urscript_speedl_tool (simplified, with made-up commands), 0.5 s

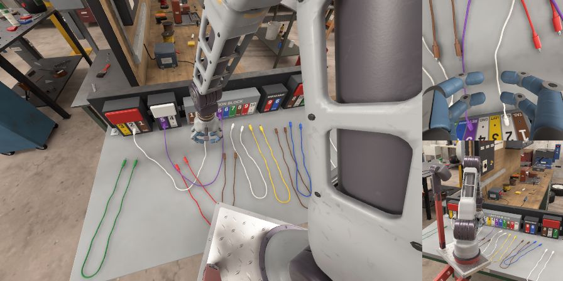R -18 508 361, 0 100 3, -100 0 -4, 23, tips 18 -19 130, 18 20 131, -18 19 131, -18 -19 131. Base. Head 16 55. Camera 594, 0 82 57, 100 0 0

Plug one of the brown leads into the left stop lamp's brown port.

speedl(in_tool([0.050, -0.136, 0.035, 0.00, 0.03, 0.07]), a=5)
rq_move(209)
set_thumb([0.000, 0.000, 0.000])
set_index([0.000, 0.000, 0.000])
set_middle([0.000, 0.000, 0.000])
set_ring([0.000, 0.000, 0.000])
set_base([0.000, 0.000, 0.000])
set_head([0.00, 0.00])
